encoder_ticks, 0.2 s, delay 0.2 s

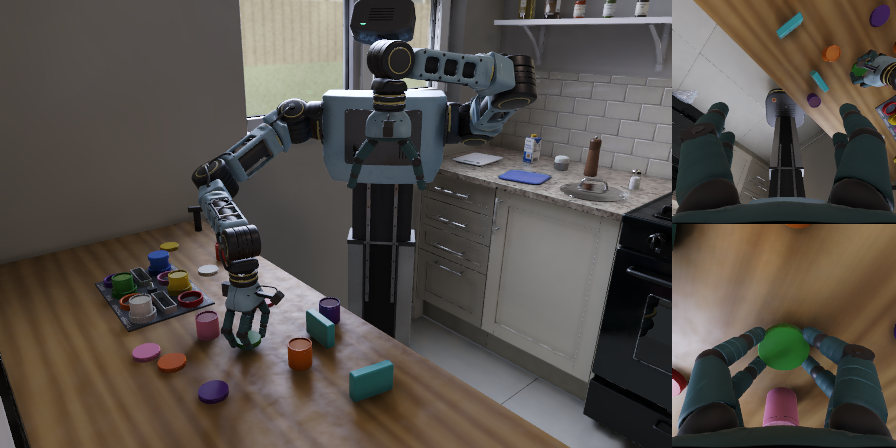R joints 51 44 -63 82 63 -84 49, 514 -270 26, 0 0 -100, 96 -28 0, 36, tips 19 -26 130, 19 26 131, -19 27 131, -19 -28 131. L joints 118 13 -96 73 -64 98 -29, 486 18 378, 0 0 -100, 0 -100 0, 112, tips 19 66 131, 19 -66 131, -19 -66 131, -19 66 131. Torso joints 812. Base. Camera 1446 31 648, -93 -11 -35, -11 99 0
2623,2553,1330,2982,2768,1096,2601,36,19,-26,130,19,26,131,-19,27,131,-19,-28,131,3392,2190,953,2877,1322,3164,1715,112,19,66,131,19,-66,131,-19,-66,131,-19,66,131,812,0,0,2048

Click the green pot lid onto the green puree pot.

2616,2731,1377,3124,2852,1063,2569,20,18,6,115,19,-21,101,-19,-21,101,-19,21,102,3392,2191,953,2879,1322,3163,1716,112,19,66,131,19,-66,131,-19,-66,131,-19,66,131,812,0,0,2048
